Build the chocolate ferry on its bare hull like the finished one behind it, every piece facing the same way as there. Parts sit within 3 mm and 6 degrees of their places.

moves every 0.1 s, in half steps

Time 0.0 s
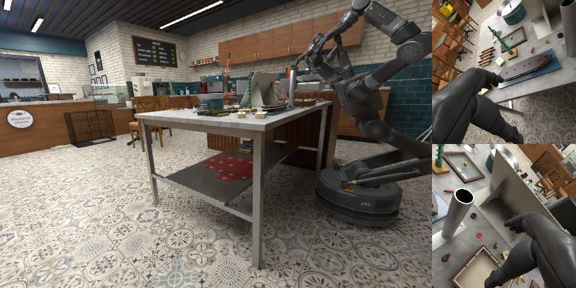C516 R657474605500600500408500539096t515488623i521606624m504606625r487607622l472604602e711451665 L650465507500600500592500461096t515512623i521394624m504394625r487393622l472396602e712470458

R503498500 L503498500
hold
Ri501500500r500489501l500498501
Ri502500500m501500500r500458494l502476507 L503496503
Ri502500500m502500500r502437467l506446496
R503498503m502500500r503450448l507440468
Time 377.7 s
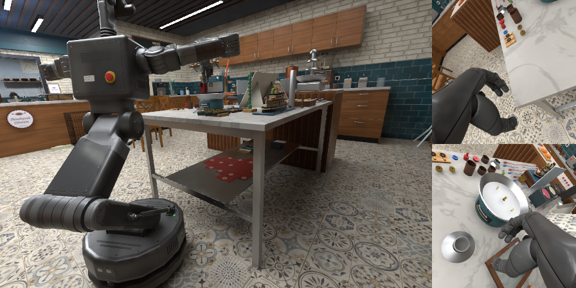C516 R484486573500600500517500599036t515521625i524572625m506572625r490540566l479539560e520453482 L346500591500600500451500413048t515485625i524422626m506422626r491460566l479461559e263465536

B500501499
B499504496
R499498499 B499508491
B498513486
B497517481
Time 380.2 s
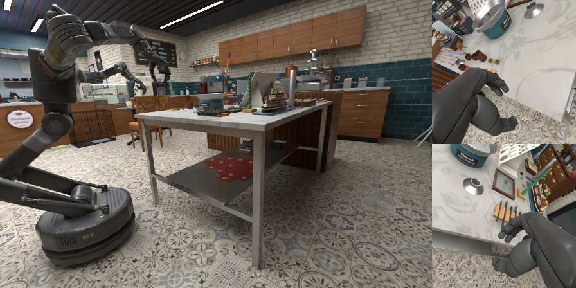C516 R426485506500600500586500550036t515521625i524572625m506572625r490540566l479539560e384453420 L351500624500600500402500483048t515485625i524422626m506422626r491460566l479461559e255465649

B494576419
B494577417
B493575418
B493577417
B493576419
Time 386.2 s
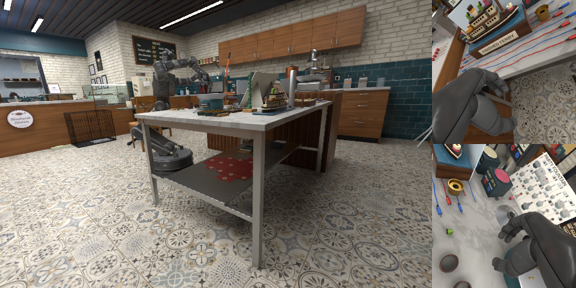C516 R480486697499600500600501500036t515521625i524572625m506572625r490540566l479539560e392453644 L475500837500600500406500534048t515485625i524422626m506422626r491460566l479461559e406465906

B535543536
B530536531
B524529525
B518521519
B511512511
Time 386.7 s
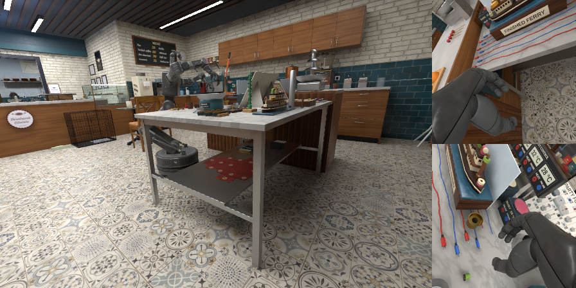C516 R500485726499600500600501510036t515521625i524572625m506572625r490540566l479539560e420453666 L481500864500600500403500525048t515485625i524422626m506422626r491460566l479461559e406465929

hold
hold
hold
hold
hold
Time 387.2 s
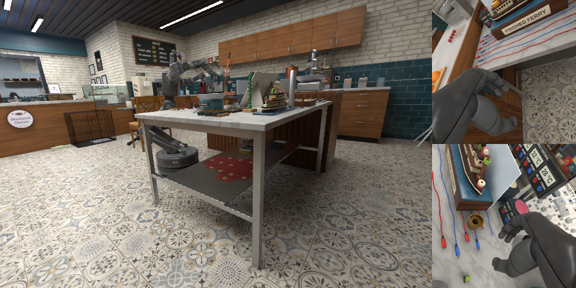C516 R500486726500600500600500510036t515521625i524572625m506572625r490540566l479539560e422453668 L481500864500600500403500525048t515485625i524422626m506422626r491460566l479461559e406465930

hold
hold
hold
hold
B505496500
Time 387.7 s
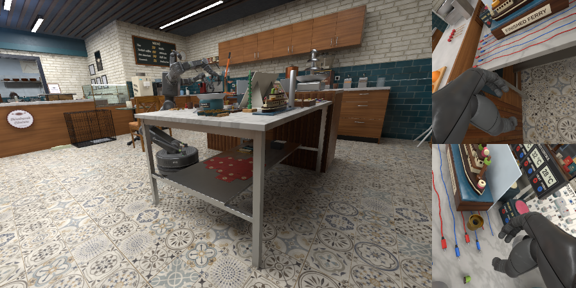C516 R500486726500600500600500510036t515521625i524572625m506572625r490540566l479539560e422453668 L481500864500600500403500525048t515485625i524422626m506422626r491460566l479461559e407465930

B514487500
B526477500
B536468500
B542463499
B545460499
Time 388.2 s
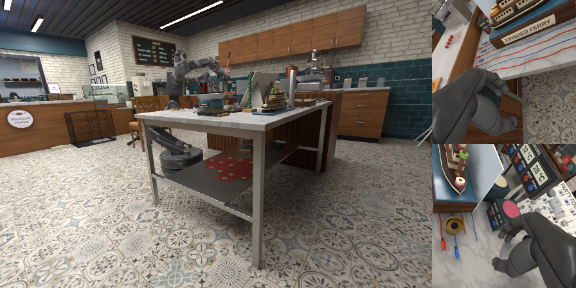C516 R519486712499600500600501510036t515521625i524572625m506572625r490540566l479539560e437453657 L500500851500600500403500525048t515485625i524422626m506422626r491460566l479461559e422465918

B543462499
B538467500
B529475500
B519483500
hold
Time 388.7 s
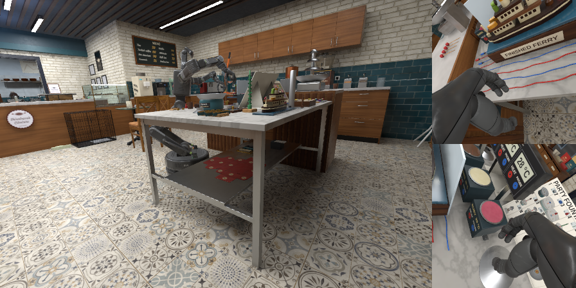C516 R536486700499600500600501510036t515521625i524572625m506572625r490540566l479539560e456453643 L517500838500600500403500525048t515485625i524422626m506422626r491460566l479461559e441465905

hold
hold
hold
hold
hold
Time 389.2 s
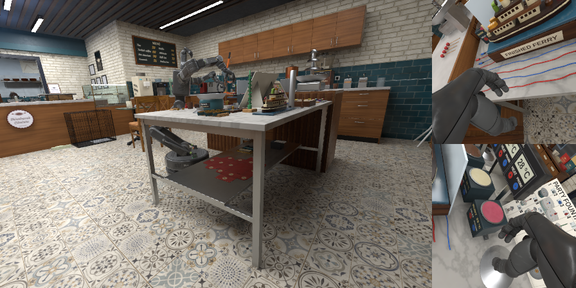C516 R535486700500600500600500510036t515521625i524572625m506572625r490540566l479539560e456453643 L516500839500600500403500525048t515485625i524422626m506422626r491460566l479461559e442465904

hold
hold
hold
hold
hold
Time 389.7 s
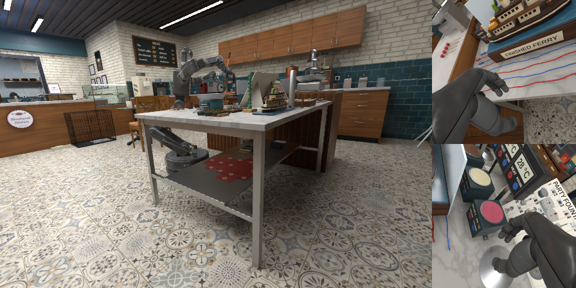C516 R535486700500600500600500510036t515521625i524572625m506572625r490540566l479539560e457453642 L516500839500600500403500525048t515485625i524422626m506422626r491460566l479461559e442465904

R511498494500496500500t500498500i500503500m500503500
R525500488500490500500
R548502477500482500500i500502500
R569506466500476500500
R590514456500470500500
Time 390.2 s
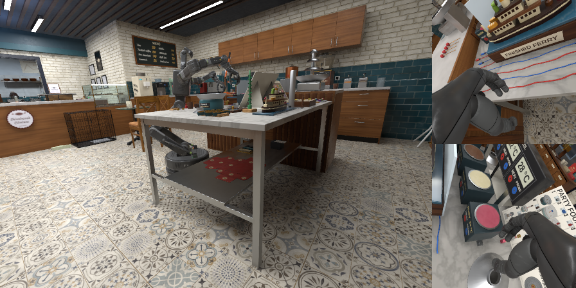C516 R546487695499600500597501523041t515519625i524575625m506575625r490540566l479539560e460453644 L516500839500600500403500525048t515485625i524422626m506422626r491460566l479461559e442465904

R600524452500466500500
R603538452500462497500
R597552455500462497500e566512539
R586572458500462497500
R574584464500462497500
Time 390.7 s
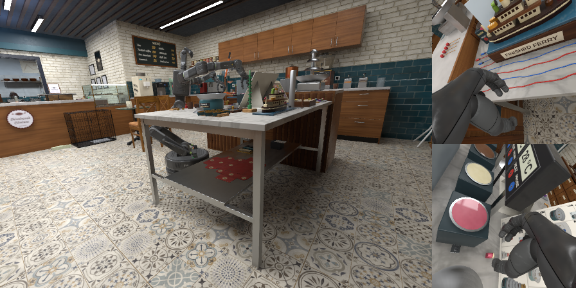C516 R571500685499600500585501553041t515519625i524575625m506575625r490540566l479539560e475456653 L516500839500600500403500525048t515485625i524422626m506422626r491460566l479461559e442465904

R555598472500462497500
R538600481499464499500
R520594488499468499500
R510576496499474499500
R503554497500484497500
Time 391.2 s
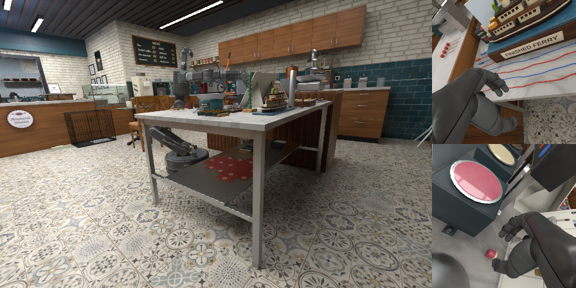C516 R578522681500600500568500573041t515519625i524575625m506575625r490540566l479539560e487469664 L516500839500600500403500525048t515485625i524422626m506422626r491460566l479461559e442465904

R501534499
R499514499500498500500
hold
hold
hold
R499508499t500506500i500495500m500495500
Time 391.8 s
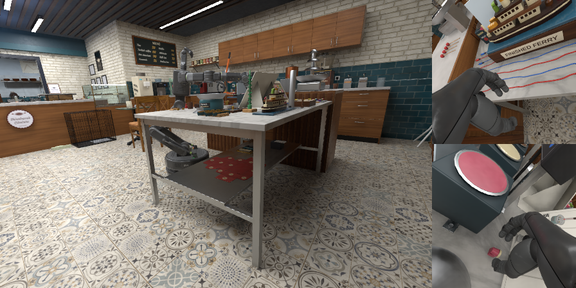C516 R579526681500600500567500574041t515519625i524575625m506575625r490540566l479539560e488472666 L516500839500600500403500525048t515485625i524422626m506422626r491460566l479461559e441465904

R500522494499500499500e504504507
R501534496t500506500i500495500m500495500
R500534497t500505500i500495500m500495500
R497530500t500504500i500495500m500495500
R497520500t500505500i500495500m500495500
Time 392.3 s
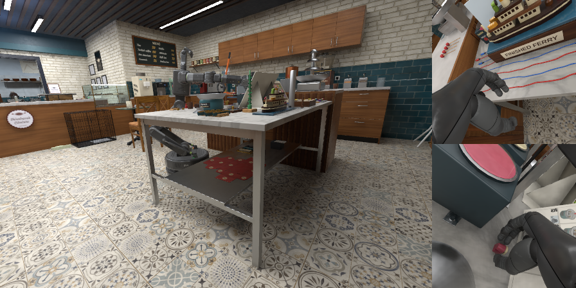C516 R579533680500600500567500575024t515528625i524567625m506567625r490540566l479539560e489474667 L516500839500600500403500525048t515485625i524422626m506422626r491460566l479461559e441465904

R499508501t500505500i500495500m500495500
Rt500505500i500495500m500495500
Rt500505500i500495500m500495500
Rt500505500i500495500m500495500
Rt500501500i500499500m500494500
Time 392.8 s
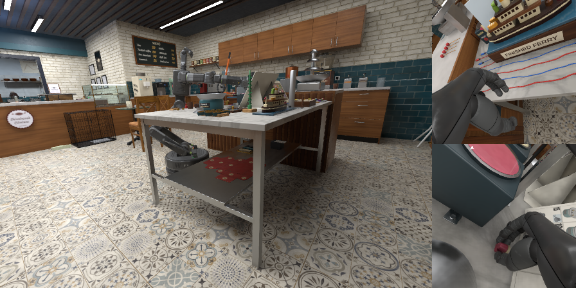C516 R579534680500600500567500574013t515532625i524560626m506560626r490540566l479539560e489475668 L516500839500600500403500525048t515485625i524422626m506422626r491460566l479461559e441465904

Rt501505498i500498499m500498499
Rt501510497i499496499m500498498r500500498l500501498
Rt501514495i499494498m500496497r500500497l501500497
Rr500500497l501500497
Rm500494498r500500497l501500497
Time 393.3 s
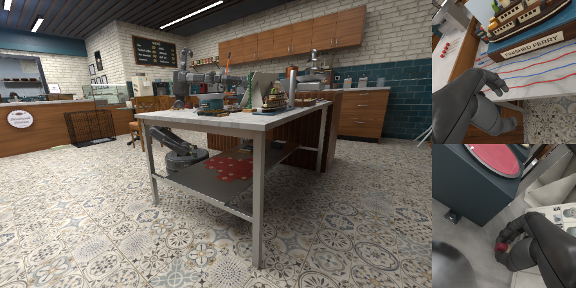C516 R579535680500600500567500575010t515534624i524560626m506560625r490540563l479539557e489475668 L516500839500600500403500525048t515485625i524422626m506422626r491460566l479461559e441465904

Rt502512497i499493498r500500497
Rm499494497r500500497l500500498
Rr500500497l500500498
R497500497
Rm500495498r500501497l500501498
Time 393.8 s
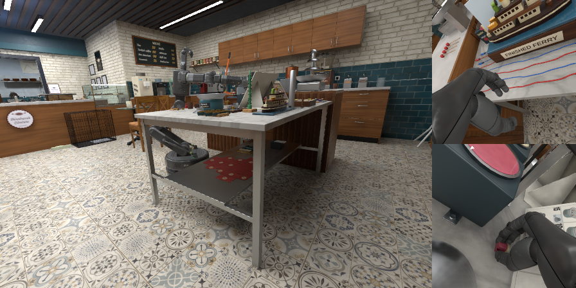C516 R579535680500600500567500574010t515534624i524559626m506559625r490540559l479539554e489475668 L516500839500600500403500525048t515485625i524422626m506422626r491460566l479461559e441465904

hold
R497500500
Rr500501499l500501499
hold
R497494500
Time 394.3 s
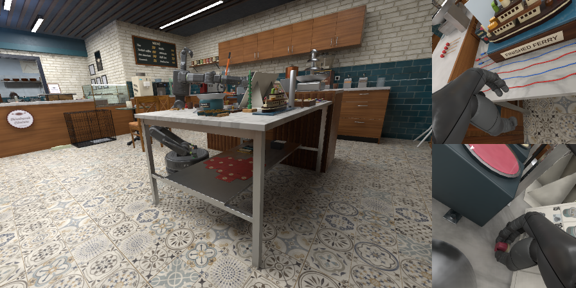C516 R579535680500600500567500574010t515535624i525560626m506559625r490541557l478541552e489475668 L516500839500600500403500525048t515485625i524422626m506422626r491460566l479461559e441465904

R497484500r499501499l500501499
R497470500
R500456500
R500436500
R499412501
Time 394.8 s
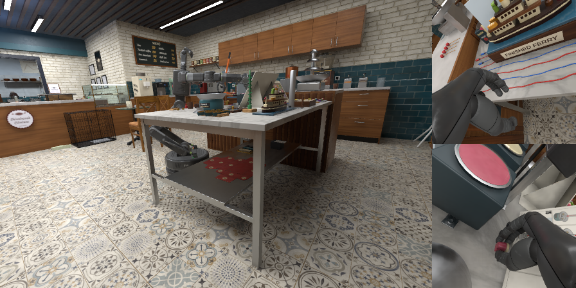C516 R579527680500600500567500575009t515535624i525560626m506558625r490542556l478542551e489472666 L516500839500600500403500525048t515485625i524422626m506422626r491460566l479461559e441465904

R497394500
R497384500e504444504
R497390503
R497406503
R499430501
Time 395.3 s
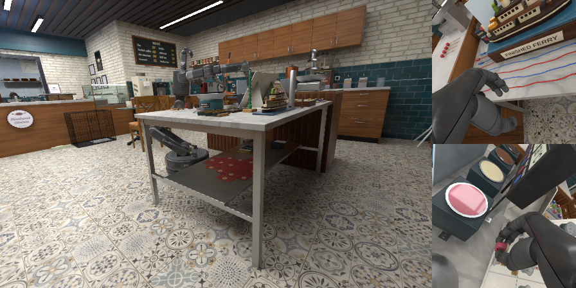C516 R579501680500600499567500574009t515535624i525560626m506558625r490542556l478542551e489460667 L516500839500600500403500525048t515485625i524422626m506422626r491460566l479461559e441465904

R499452501i498492497r500501500
R497470500
R497486500
hold
hold
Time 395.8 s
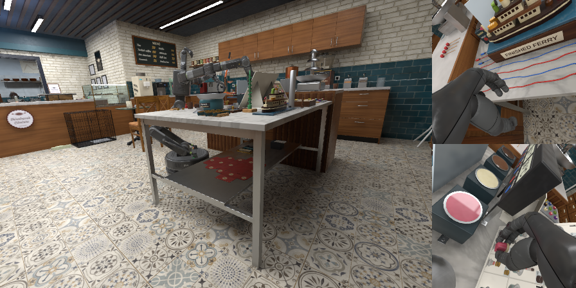C516 R579495680500600500567500575009t515535624i524559625m506558625r490543556l478542551e490457668 L516500839500600500403500525048t515485625i524422626m506422626r491460566l479461559e441465904

hold
B498498497
B490494486
B479487472
B468480457
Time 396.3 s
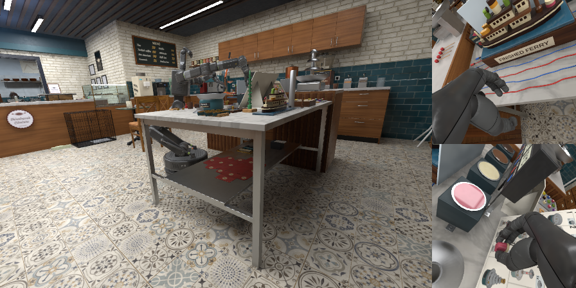C516 R569495668500600499571501571009t515535624i524559625m506558625r490543556l478542551e481457662 L515501830500600499405500530048t515485625i524422626m506422626r491460566l479461559e443465900

B459475445
B451471434
Rt503512496m500496498 B447469429
B445468426
B445468425
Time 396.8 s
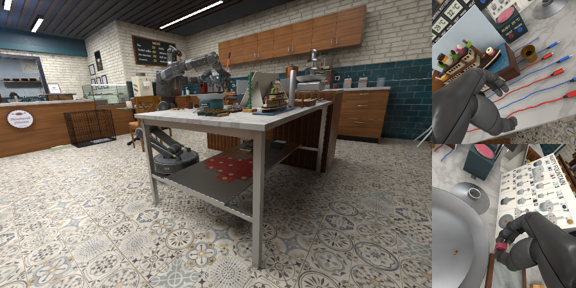C516 R511495613500600500586500551009t515535624i524559625m506558625r490543556l478542551e429457632 L499500783500600500415500553048t515485625i524422626m506422626r491460566l479461559e447465872

B447469429
B452472436
B461477447
B470482458
B480487472
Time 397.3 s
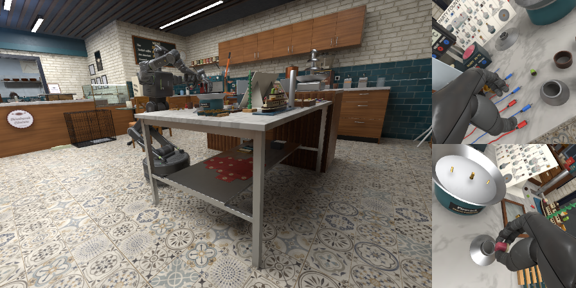C516 R456495582500600500595500533009t515535624i524559625m506558625r490543556l478542551e376457616 L479500751501600500428500569048t515485625i524422626m506422626r491460566l479461559e446465846

Ri498492497m500497499 B491494488
hold
hold
hold
hold
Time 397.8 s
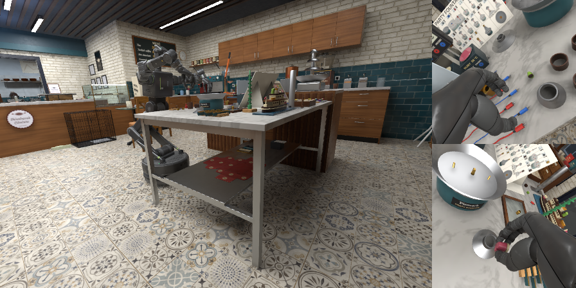C516 R455495581500600500595500532009t515535624i524560625m506559625r490543556l478542551e371457615 L479501750500600500428500570048t515485625i524422626m506422626r491460566l479461559e446465844

hold
hold
hold
hold
L500502497500506500500t500497500i500503500m500503500
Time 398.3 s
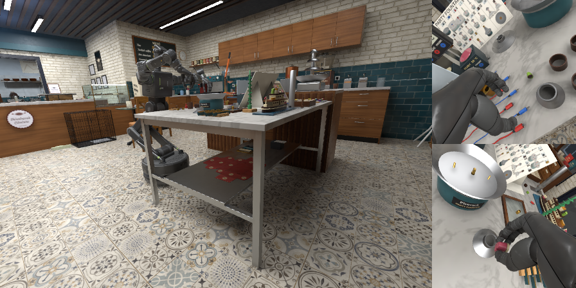C516 R454495581500600500595500532009t515535624i524560625m506559625r490543556l478542551e370457615 L478500749500600500429500570048t515485625i524422626m506422626r491460566l479461559e446465844

L501504493500514500500t500496499m500502499
L504510484500528500500t501491499i500504499m500504499r499500498l500499499
L507516476500540500500t500499500i500501500m500501500r499500500l500500501
L508520469500550500500
L509524465500556500500r500500501
